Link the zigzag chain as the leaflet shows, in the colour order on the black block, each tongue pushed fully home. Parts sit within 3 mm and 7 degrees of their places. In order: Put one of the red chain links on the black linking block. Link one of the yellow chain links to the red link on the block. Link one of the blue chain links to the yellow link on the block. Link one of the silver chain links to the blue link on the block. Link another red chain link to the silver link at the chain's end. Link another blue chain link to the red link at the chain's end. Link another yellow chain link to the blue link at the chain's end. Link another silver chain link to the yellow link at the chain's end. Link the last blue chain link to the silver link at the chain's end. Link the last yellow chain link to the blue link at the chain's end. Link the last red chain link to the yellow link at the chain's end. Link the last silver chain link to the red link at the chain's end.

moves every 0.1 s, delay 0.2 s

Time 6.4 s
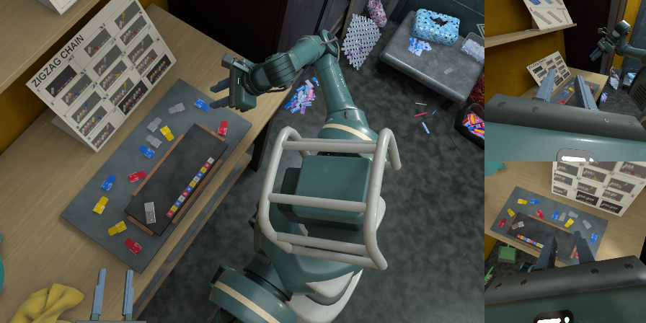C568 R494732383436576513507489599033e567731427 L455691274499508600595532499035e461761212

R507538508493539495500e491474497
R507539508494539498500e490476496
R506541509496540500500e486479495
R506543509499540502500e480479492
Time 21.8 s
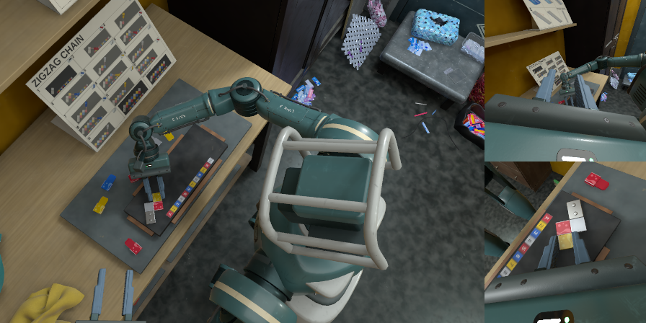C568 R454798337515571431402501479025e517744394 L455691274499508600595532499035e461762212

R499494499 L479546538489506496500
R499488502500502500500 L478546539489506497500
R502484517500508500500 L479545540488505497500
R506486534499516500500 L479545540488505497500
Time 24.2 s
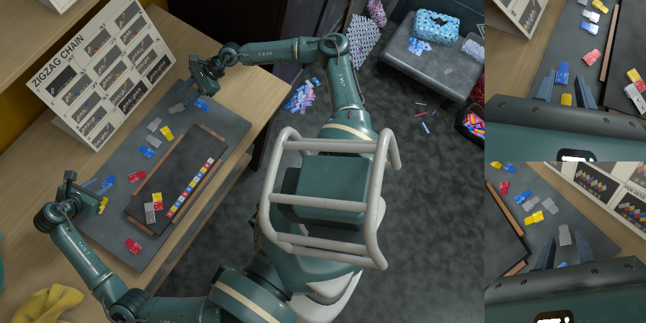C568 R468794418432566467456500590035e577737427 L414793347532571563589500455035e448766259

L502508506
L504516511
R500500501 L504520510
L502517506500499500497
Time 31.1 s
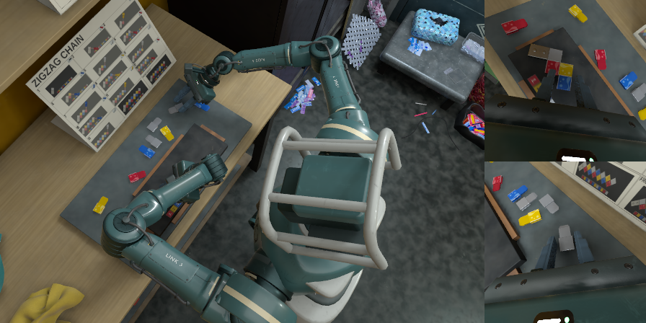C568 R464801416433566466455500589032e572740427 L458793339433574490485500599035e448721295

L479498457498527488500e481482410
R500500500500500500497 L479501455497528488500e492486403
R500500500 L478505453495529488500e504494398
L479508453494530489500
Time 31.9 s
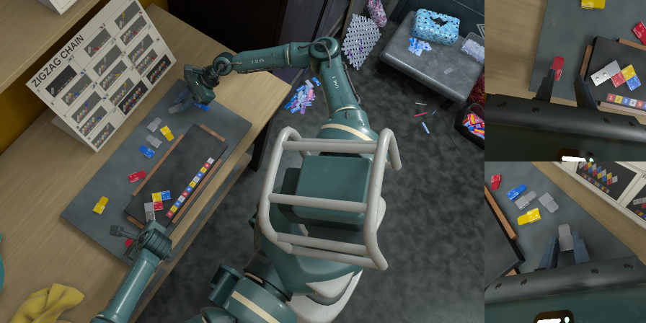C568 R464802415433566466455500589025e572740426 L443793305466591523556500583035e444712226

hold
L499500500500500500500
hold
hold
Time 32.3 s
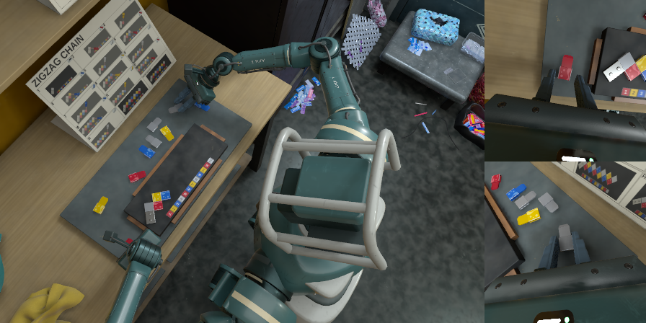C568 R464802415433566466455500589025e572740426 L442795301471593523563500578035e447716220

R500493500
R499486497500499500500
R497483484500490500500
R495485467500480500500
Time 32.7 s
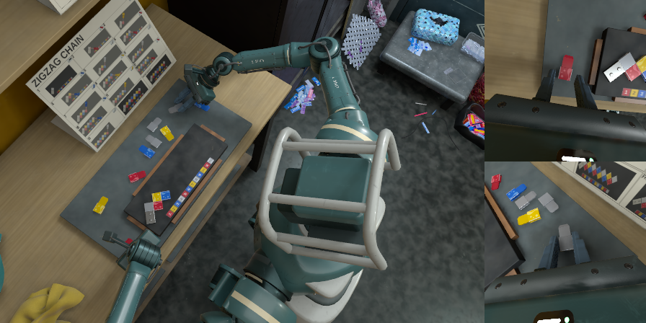C568 R464801415433566466455500589025e572740427 L442795301471593524563500578035e447716219

R493489452500471500500 L500500500
R492492443500466500500
R492495440500465500500e457505490
R492496440500465500500e452504486
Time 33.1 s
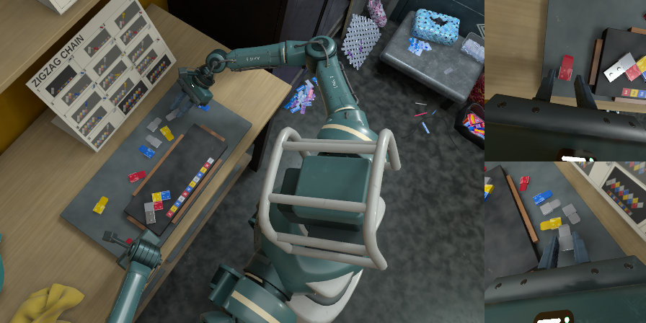C568 R463795403443566451434500575025e567740426 L442795301471593523563500578035e447716219

R492498441500465500500e447504481
R492499442500466500500e445505476
R492500443500466500500e444504469
R493501446500468500500e445503464
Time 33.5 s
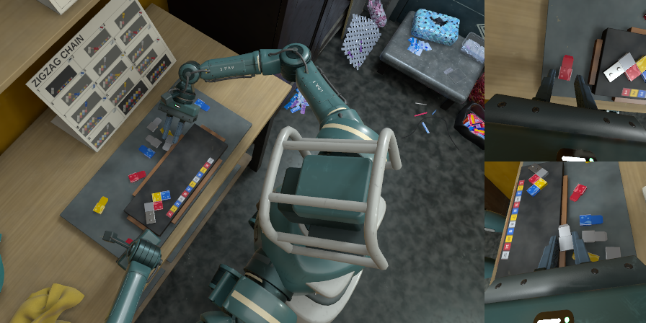C568 R460793378475566429406500533025e548742420 L442795301471593523563500578035e446715220

R494501457500475499500e456501466
R496501472500483500500e470500474
R499500487500491500500
R500500496
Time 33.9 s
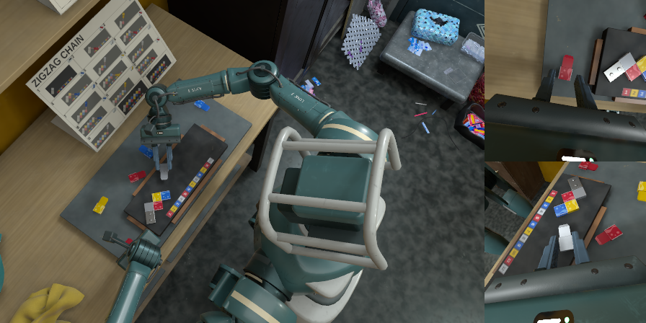C568 R458793357509566425401500489025e527743406 L442795301471593523563500578035e446716220

hold
hold
R500506497500499500500
R500512495500498499500
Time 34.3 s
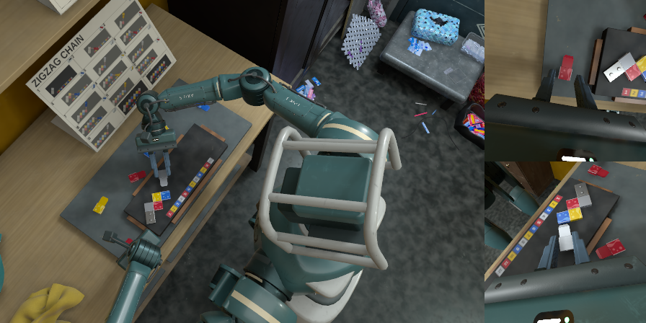C568 R458793353515566426402500481025e523743402 L442795301471593524563500578035e446715220

R500513495
R499508497
R500504499
hold
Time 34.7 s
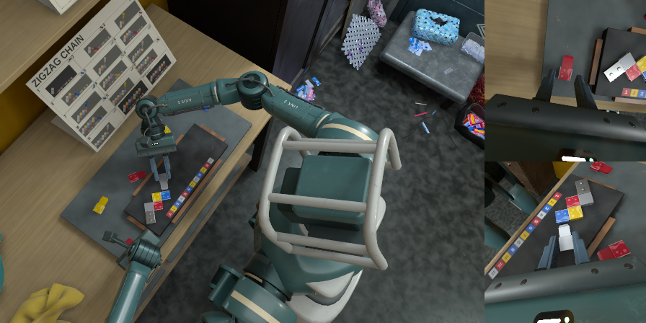C568 R458797352517565426402501479025e522745400 L442795301471593524563500578035e446715220

hold
hold
R500502497
R501501495
R502501492
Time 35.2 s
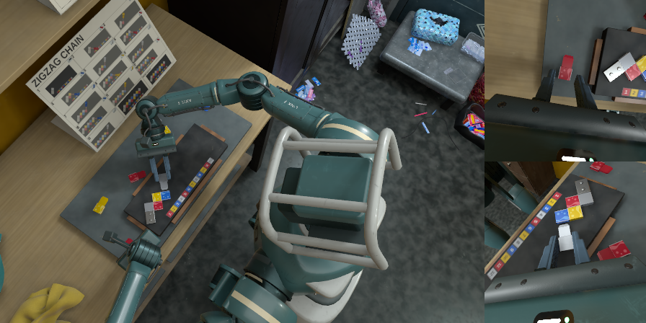C568 R457797352517565426402501479025e522745399 L442795301471593524563500578035e446715220

R502500490
R502500488
R503500488
R503500490500501500500
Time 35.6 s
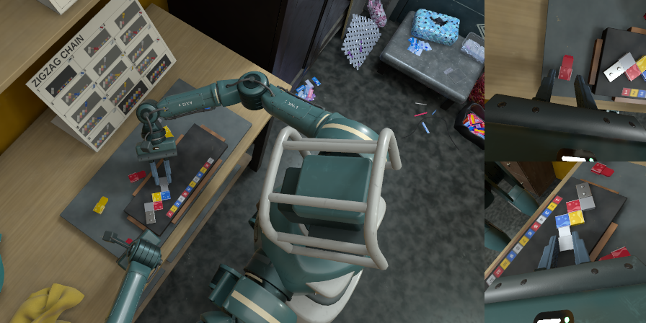C568 R458797348517566426402501479025e522745400 L442795301471593524563500578035e446715220

R501500492
hold
hold
R500500500
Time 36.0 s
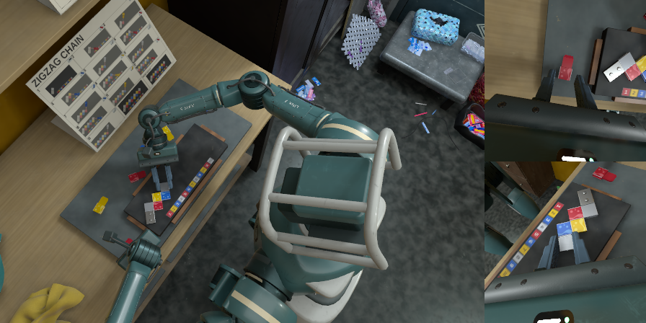C568 R459797344516566426402501480025e523745400 L442795301471593524563500578035e446715220

hold
L500501501
R501500500 L499508502e498508502
R501500500500500500510 L497515504500501500500e497515504
L497518503e497518504
R500499500 L498516502500500500497e497514503
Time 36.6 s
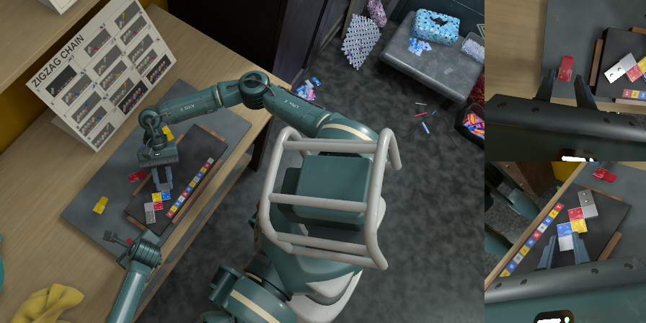C568 R460797344516566426402501480025e523746400 L441797302471593523563500578035e446716220

R500493500 L500511501e498508503
R500489501500501500500 L500507500500500500497e499504502
R506487510500507500500 L500503500e500502501
R514489520500515500500 L500501500500500500497e500500500
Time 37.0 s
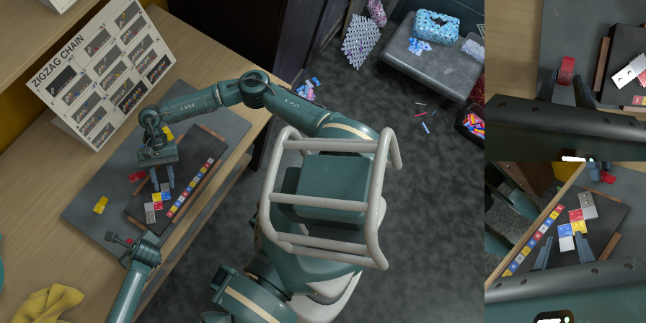C568 R460796344516566426402501480035e523745401 L441802303471593523563500578032e445722222

R521491530500521500500 Le500501500
R524490535500525501500 L501500501500500500497
R527489538500527501500 L500500500
R529490539500527500500
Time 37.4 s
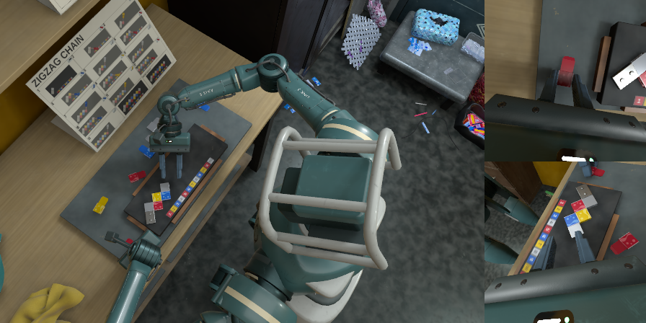C568 R465791353498566425400501503035e535742412 L441803303471593523563500578025e445723222

R529489540501527500500e566483521
R530488541501528500500e566481514
R531486542500529500500e567482507
R530486541500528499500
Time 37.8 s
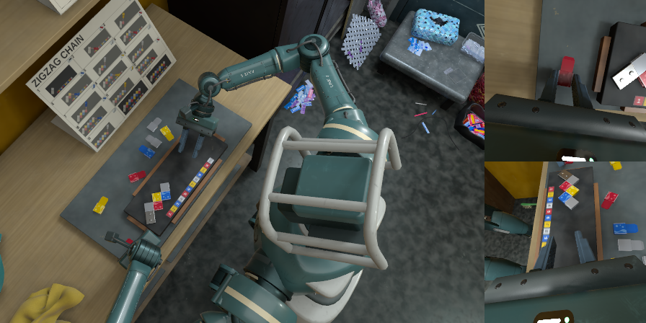C568 R475787368472566431407500538035e563737426 L441803303471593523563500578025e445723222

R524487533500523499500
R516489522500516500500
R508494511500508500500
hold
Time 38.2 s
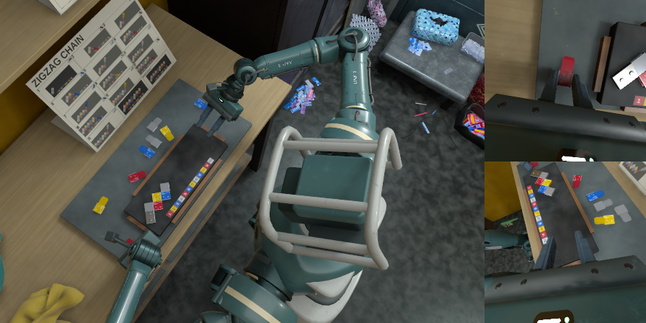C568 R488781386446567449431500572035e588730427 L441803303471593523563500578025e445723222

hold
R500500500500500500500
hold
R500500501500501500500 L500499500
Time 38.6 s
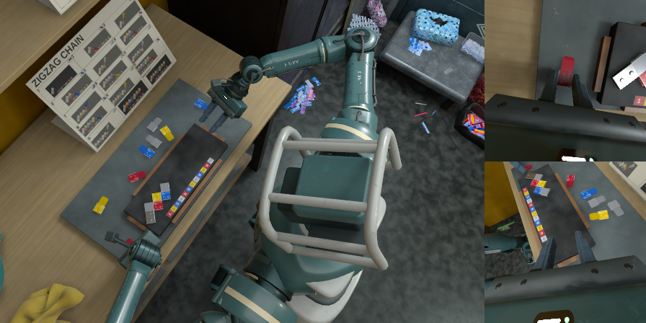C568 R489780387444567451434500575035e593729427 L441803303471593523563500578025e445723222

R498503507501508499500 L500493500
R498506514501517498500 L501486501
R497508520502524498500 L506480508500496500500
R497509525502529497500 L512478516500491500500
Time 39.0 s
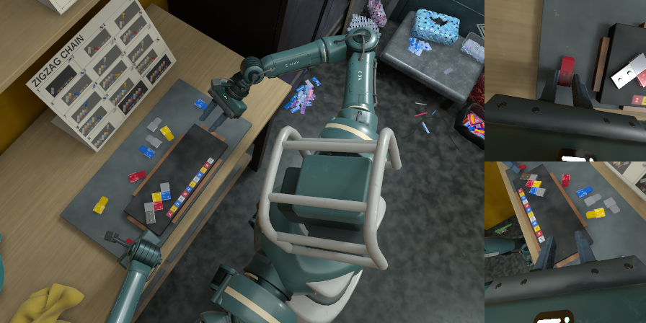C568 R489780388442567454438500578035e594729427 L441802303471593523563500578025e445722221

R496509528501532497500 L519480526500486500500
R495509529500533497500 L525484534500481500500e484491561
R495511530500535497500 L529488540500478500500e486492574
R494511532500536497500 L531491544500477500500e493495580
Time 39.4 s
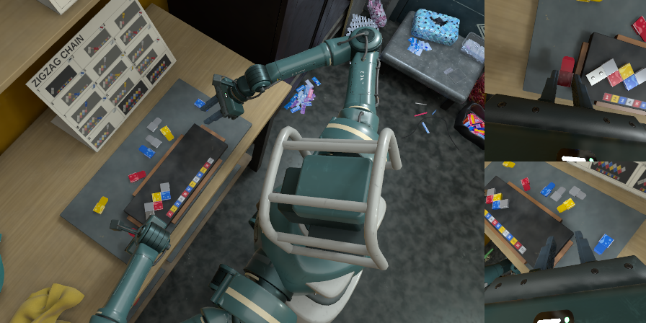C568 R487784398432571481473500596035e596728426 L445794309469593520554500584025e442719230

R494512533500537497500 L533496545500476500500e501500582
R495514533499538497500 L534500546500476500500e510505581
R495513529499533498500 L534503546501476500500e517509575
R497512521499525498500 L535507545501476500500e523514569
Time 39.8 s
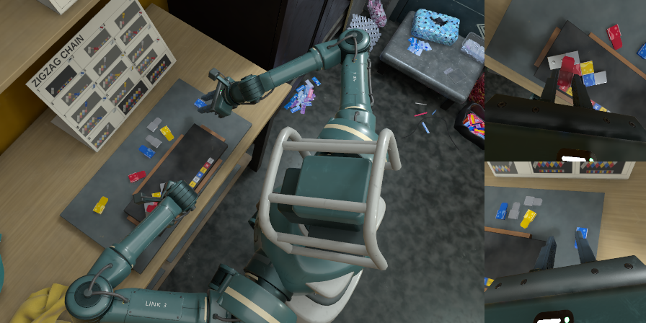C568 R484790412436575520529500596035e590732427 L459790329463593507519501598025e438717262

R499508512499516499500 L531509539501479500500e524513556
R500504505 L523510529500484500500
L513507517500490500500
hold
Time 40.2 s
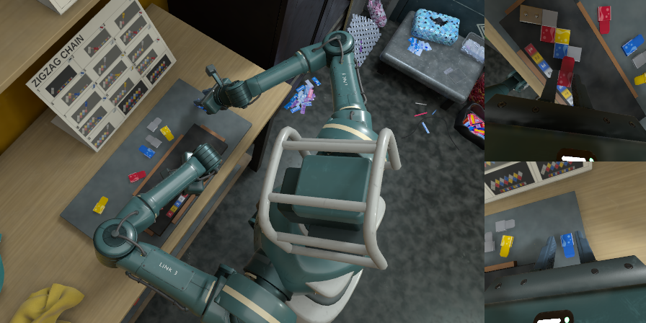C568 R483794420447576537558500582035e580735427 L472793347463593495487500599025e446722291

L501501501
hold
hold
L497506499501501499500
L495512498501502499500
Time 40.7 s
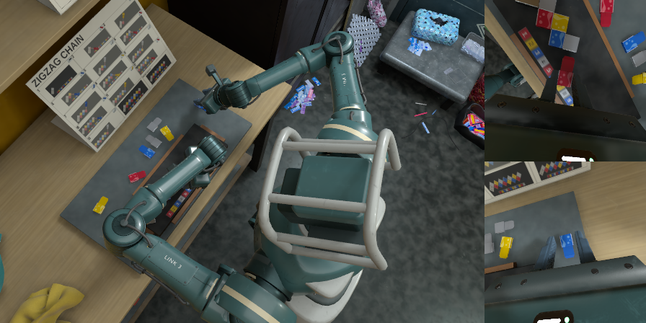C568 R482794420447576537558500582035e580735427 L474794350463593492481501598025e449724297

L496512498500502499500
L498507499
hold
hold
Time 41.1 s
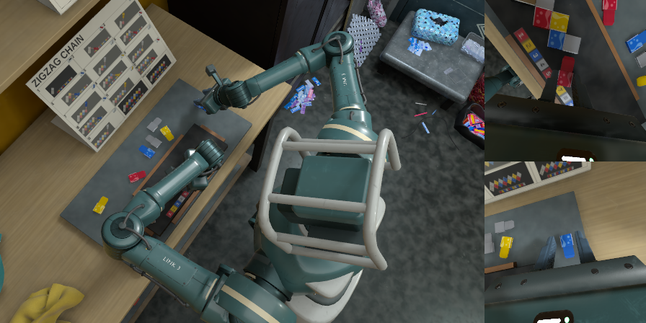C568 R482794420447576537558500582035e580735427 L473797349464593494483500598025e448726296

L497501499
L494501499500501500500
L491501499
L489501498
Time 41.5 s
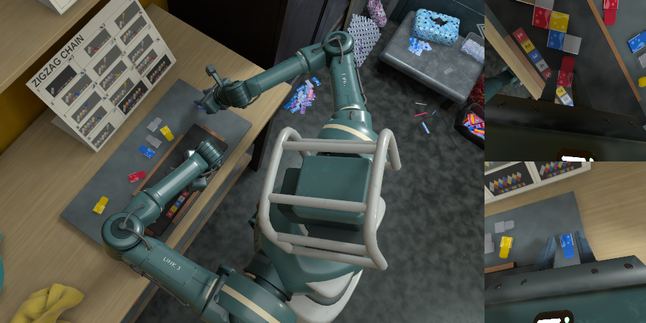C568 R483794420447576537558500582035e580735428 L473798349464593494483500599025e448726295

L488501498
L487501499
L488501499
L491501499
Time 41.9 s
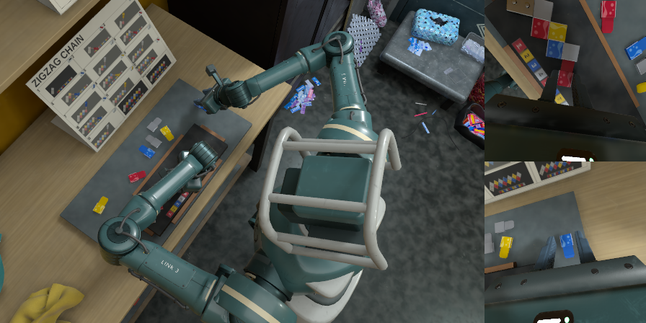C568 R483794420447576537558500582035e580735428 L469798348464593494484500599025e446726293

L495501499500499500500
hold
hold
hold
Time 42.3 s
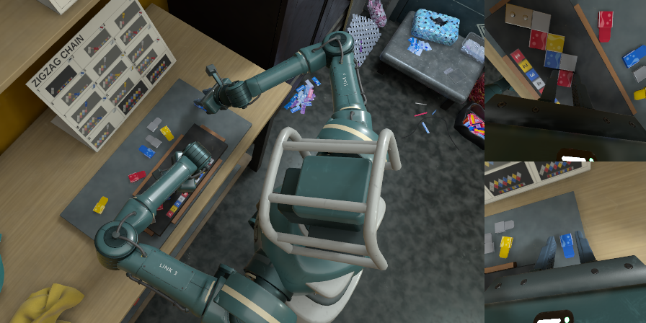C568 R483794420447576537558500582035e580735428 L465798348464593494483500599025e445725291

R496508502500499499500 L500501500500500500510
R492516504500498499500 L500500501
R492519504500498500500 L500494501
R496516502500499500497 L499488500500502500500
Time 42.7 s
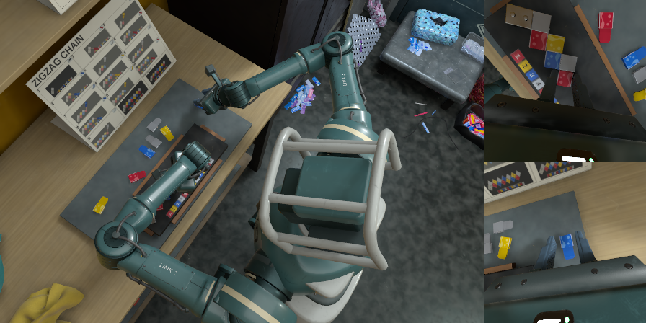C568 R482795421447576537557500582035e579736427 L465798348464593494483500599026e445726291

R499511500 L492488497500511502500
R500507500 L483493494500521504500
R500503500500500500497 L474496492501529506500
R500501500 L470497491501534507500
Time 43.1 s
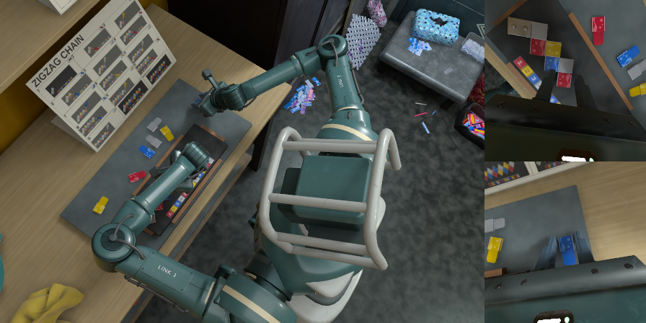C568 R480802421447577536556500583032e577739427 L463795347462593497493500600035e444723289

R500500500500500500497 L468498490501536507500e487488457
L467498490502536506500e488489449
R500500500500500500497 L467499490504537506500e491493444
L467500489504537506500e495496442
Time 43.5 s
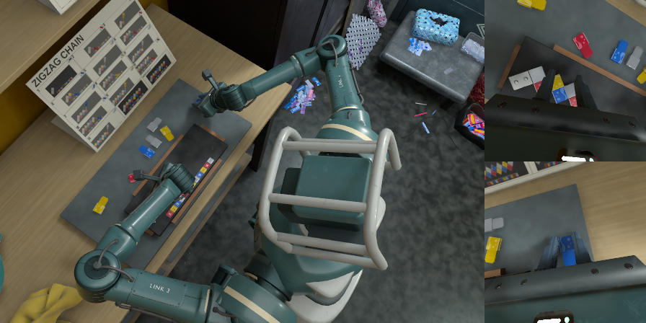C568 R480802422447577536556500583026e577739427 L450794343458589519541500591035e439719274

L467499490505537505500e500497443
L468500490505536504500e503497447
L473500491505531503500e505496460
L478500493505526502500e505489477
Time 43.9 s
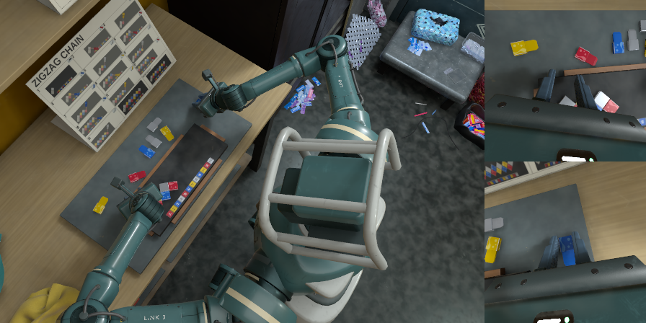C568 R480803422447577536556500583025e577739427 L436794339469584545582500558035e438716250

L481500494504524501500e505483490
L481498495504521501500e503488495
L483499496503517501500e501504493
L485500497503515501500
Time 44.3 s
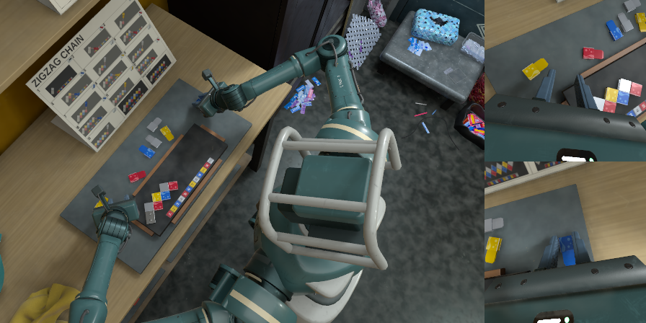C568 R480802422447577536556500583025e577739427 L427794335487580559597499523035e440712239

L487501497503515501500
L487501496503517501500e500533487
Re500500500 L484501494503521500500e501539490
L480502492504524499500e500541500
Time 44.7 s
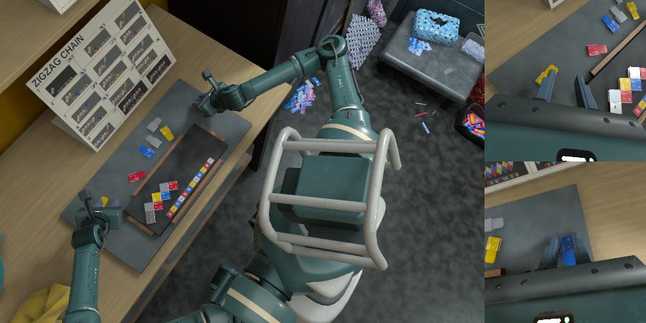C568 R480802422447577536556500583025e577739427 L421793334499577564600500501035e440717234

Re501502500 L479502493505525499500
L483501495505522499500
L489499497504516499500
L494499499502508500500
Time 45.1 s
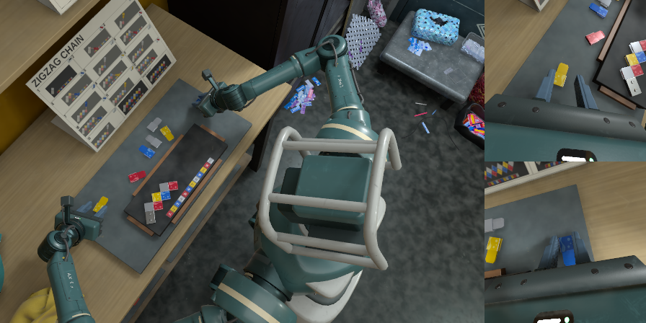C568 R480802422447577536556500583025e577739427 L414794331519573565596499473035e440732234

hold
hold
hold
R500494500
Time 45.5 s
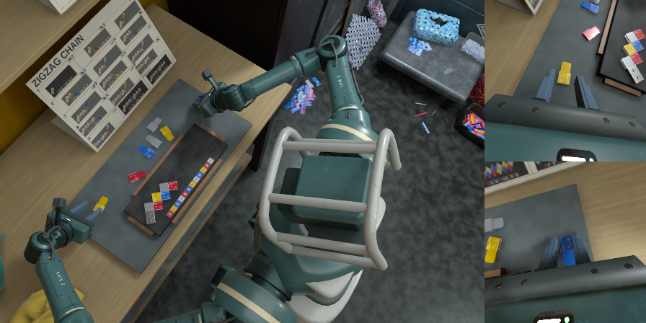C568 R480802422447577536556500583025e577739427 L410794330529570565591500459035e439735238

R499487497
R493484485500505500500
R487486470500510500500
R481489456500514500500
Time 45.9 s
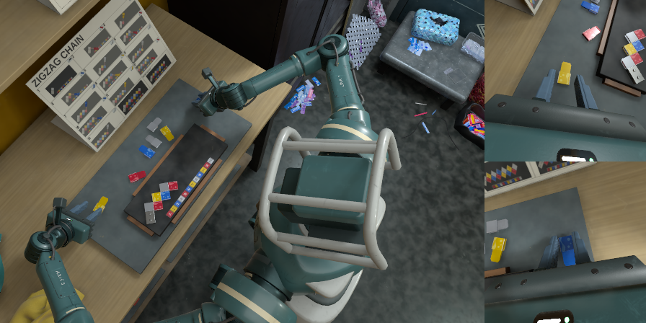C568 R480799421447577537557500582025e577738427 L410794330529571565591500459035e439735238

R478492448500516500500
R476494443500517500500e431512479
R476496443500517500500e429510470
R477497443500518500500e430501464
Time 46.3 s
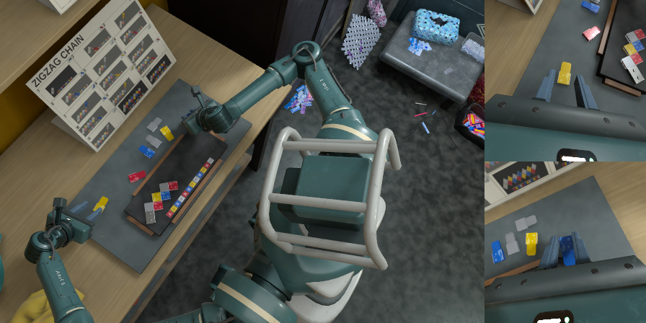C568 R472795402456577546572500569025e559742424 L410794330529571565591500459035e439735238

R477498443500518500500e431487458
R476497443500517500500e433476450
R476498443500517500500e439472442
R476499442499517500500e448472437
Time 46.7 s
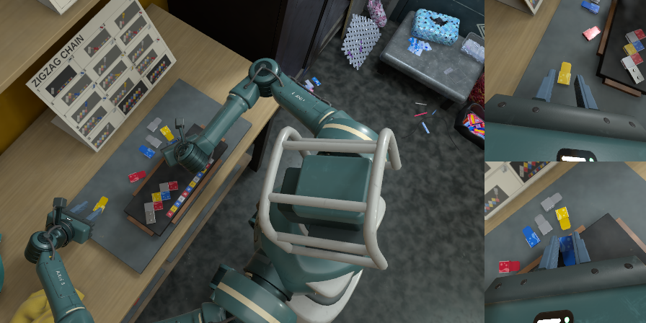C568 R463793378469576556587500549025e530742408 L410794330529571565591500459035e439735238

R477498444499517500500e460485436
R482498455500514500500e474499446
R488499468500509500500
R494501484499505500500
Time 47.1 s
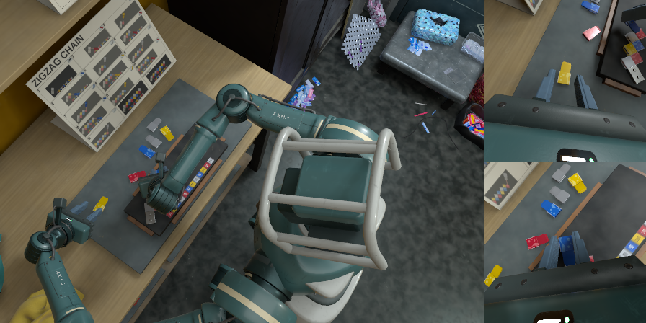C568 R454793355484576562597500525025e508733382 L410794330529571565591500459035e439735238

hold
hold
hold
hold
